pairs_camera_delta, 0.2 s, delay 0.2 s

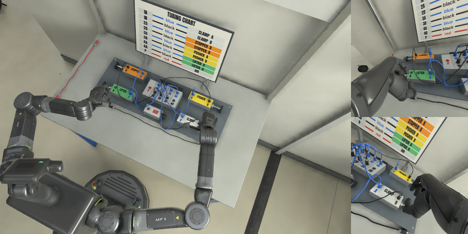R 131 26 1190, -14 21 97, 36 -90 25, 13, tips 17 27 106, 17 67 108, 6 43 74, -10 40 66, -21 39 59. L -344 -110 1243, 33 12 94, 9 98 -16, 13, tips 18 -27 106, 17 -67 108, 6 -43 74, -10 -40 66, -21 -39 60. Base. Camera 2094, 0 -36 -93

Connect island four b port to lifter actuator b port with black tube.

R: position x=+38 y=+76 z=-13 rotation rx=-8.6 ry=+9.2 rz=-7.9 grip=+1 thumb thumb_x=+0 thumb_y=+0 thumb_z=+0 index index_x=+0 index_y=+0 index_z=+0 middle middle_x=+0 middle_y=+0 middle_z=+0 ring ring_x=+0 ring_y=+0 ring_z=+0 little little_x=+0 little_y=+0 little_z=+0 | L: position x=-28 y=+18 z=-10 rotation rx=-3.2 ry=-7.3 rz=+15.7 grip=+1 thumb thumb_x=-1 thumb_y=+0 thumb_z=+0 index index_x=+0 index_y=+0 index_z=+0 middle middle_x=-1 middle_y=-1 middle_z=+0 ring ring_x=+0 ring_y=+0 ring_z=-1 little little_x=+0 little_y=+0 little_z=+0 | base forward=+0 left=+0 turn_left=+0.0
